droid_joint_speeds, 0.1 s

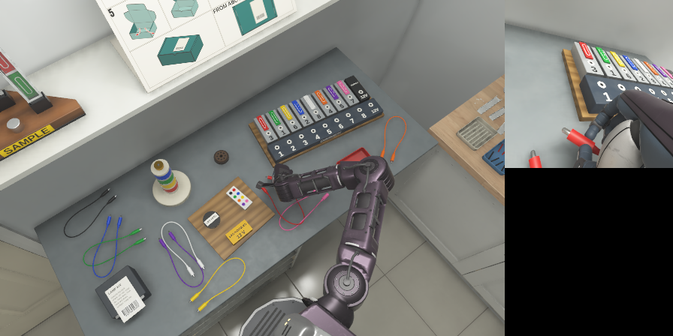R joints 81 76 -116 112 28 -65 130, 441 -398 53, 21 10 -97, 46 -89 1, 1, tips 14 29 91, 15 47 92, 5 37 54, -9 36 48, -19 35 43. Torso joints 790. Base. Camera 152 39 1261, 28 -32 -91, -77 -63 -2

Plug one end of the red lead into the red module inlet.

[0.48, 0.18, 0.24, 0.21, 0.58, -0.31, -1.63, 1.00, 0.000, 0.000, 0.000, 0.000, 0.000, 0.000, 0.000, 0.000, 0.000, 0.000, 0.000, 0.000, 0.000, 0.000, 0.000, 0.000, 0.000, 0.000, 0.00]
